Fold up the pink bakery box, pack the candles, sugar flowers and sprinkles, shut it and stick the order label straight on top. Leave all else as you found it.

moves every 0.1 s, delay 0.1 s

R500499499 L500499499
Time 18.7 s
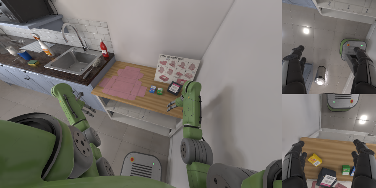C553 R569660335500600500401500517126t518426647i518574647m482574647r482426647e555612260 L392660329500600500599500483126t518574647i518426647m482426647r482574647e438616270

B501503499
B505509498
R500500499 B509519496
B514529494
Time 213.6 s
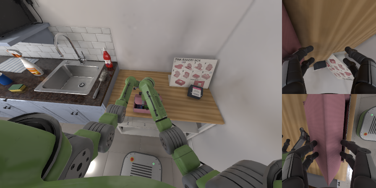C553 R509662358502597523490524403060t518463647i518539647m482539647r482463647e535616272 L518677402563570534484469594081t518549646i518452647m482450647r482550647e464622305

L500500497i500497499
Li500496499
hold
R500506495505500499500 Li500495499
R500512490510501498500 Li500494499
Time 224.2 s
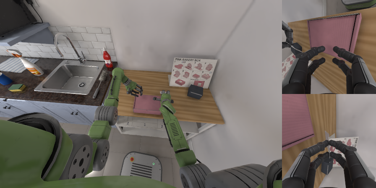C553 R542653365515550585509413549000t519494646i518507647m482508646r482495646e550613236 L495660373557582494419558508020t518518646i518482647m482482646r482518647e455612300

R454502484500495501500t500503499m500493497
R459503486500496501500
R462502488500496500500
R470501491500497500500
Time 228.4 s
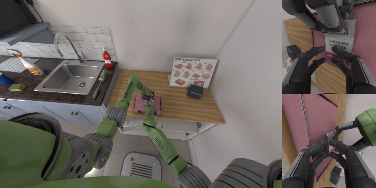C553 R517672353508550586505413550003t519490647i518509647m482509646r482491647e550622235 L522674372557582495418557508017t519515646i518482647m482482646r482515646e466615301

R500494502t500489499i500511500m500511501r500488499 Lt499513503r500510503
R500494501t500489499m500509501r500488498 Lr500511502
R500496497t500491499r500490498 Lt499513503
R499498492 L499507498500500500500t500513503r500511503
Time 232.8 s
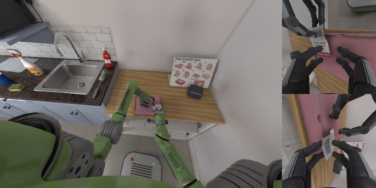C553 R536668335508550586505413550029t518476647i518521647m482521647r482477646e559619210 L517667353557582495418557508044t519533647i518473647m482473646r482533647e460619282

R519453501t500494500r500493500e493503487 L457481507t500496500
R516464502m500502500r500495500e492503493 L455482508r500496500
R508482501e495503498 L455482508
R502495500 L456482507
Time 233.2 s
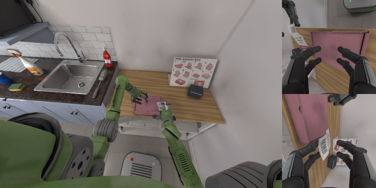C553 R543651335507550586505413550044t518469647i518529647m482529647r482469647e557620206 L499659357557582495418557508043t519530647i518471647m482471646r482530647e455615284

Rt500505499i500493499m500493499r500507499 L457481507
Rt500512497i500483495m500483495r500518496 L466485505
Rt500519495i500474491m500474491r500527492 L483492502
R500500499t500512497i500484494m500484494r500517495 L496498500
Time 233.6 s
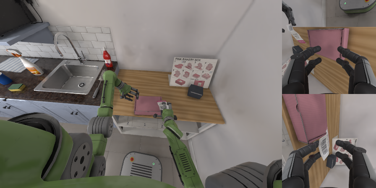C553 R543651335508550586505413550026t518476645i518518644m482519644r482479645e557621206 L484653359557582495418557508043t519529647i518471647m482471646r482529647e451611286

Rt500505500i500495500m500495500r500504500
Rt500499502i500503504m500503504r500495504
Rt500498502i500505504m500504504r500494504
Ri500503503m500503503
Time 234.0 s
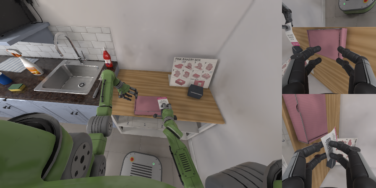C553 R543651335508550586505413550009t518484644i518510643m482510643r482487644e557621206 L483653360557582495418557508043t519529647i518471647m482471647r482529647e451611286

R500499498t500500501
Rt500500501i500502501m500502501r500499501
Ri500502501m500502501r500499501
hold
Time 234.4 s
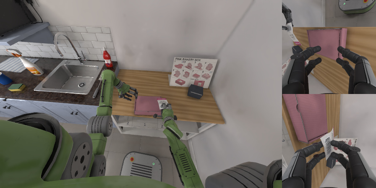C553 R543651335508550586505413550013t518483645i518512645m482513645r482484646e558620206 L484653360557582495418557508043t519529647i518471647m482471646r482529647e451611286

hold
R481504512495502499500t500499500 L509503503500499500500t500495500i500506500m500505500r500494500e503497502
R461509524490504498500m500501500e501503527 L517507507500498500500t500489500i500511500m500511500r500489500e505500505
R450510531488506498500i500501500r500499500 L521509510500498500500t500495499i500507498m500507498r500493498
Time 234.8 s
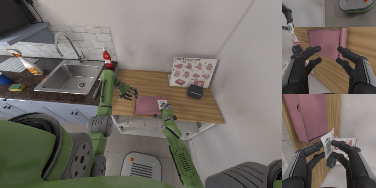C553 R538653339510553584505415553015t518483646i518513646m482514646r482483646e557622217 L486654361557582495418557507038t519527647i518473647m482473647r482527647e452612288

R451512530487506498500 L521509510500498499500t500484495i500523492m500523492r500477492
R461511523490504499500 L521508509500497499500t500497500i500503500m500502500r500497500
R476516513494502500500 L521508508t500493499i500509498m500508498r500491498
R489520504497501500500t500500501i500501501 L522507507501498500500t500484493i500521490m500521490r500479490
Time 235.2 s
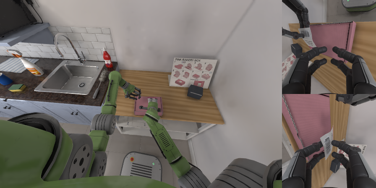C553 R521660348517565574507424565016t518482646i518514646m482515646r482483646e549624236 L495659364557582496418557504012t519515645i518488644m482487644r482512644e455614289

R497521499 L521506507501497500500t500502501i500495502m500496502r500505502
R501515498 L513504504t500507503
Rm500501501
Lm500494502
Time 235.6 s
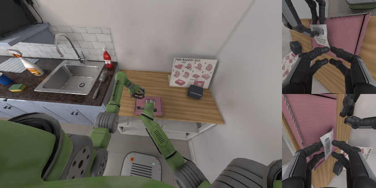C553 R519667350518566573508425566017t518482647i518515647m482515646r482482646e548625238 L501662368557582498418557502014t519516646i518486645m482486645r482514645e457614292

hold
L500499499
hold
R501502498503500500500 L506501499
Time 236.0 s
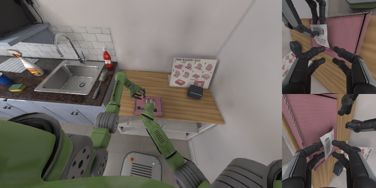C553 R519667350518566573508425566017t518482647i518515647m482516647r482482646e548625238 L501662368557582499418557502019t519518646i518482646m482483646r482518646e457614292

R501506497509500500500 L516505500
R500510495513500500500 L529509500
R500511495514500500500 L541513500
R500509496512500500500 L542518500
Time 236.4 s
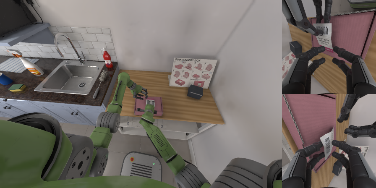C553 R519669349518556581508417556017t518482647i518515647m482516647r482482646e551629233 L510665368557582498418557502020t519518646i518482646m482482646r482518646e461615293

L535524500
L522524500
L509521499
L501514499
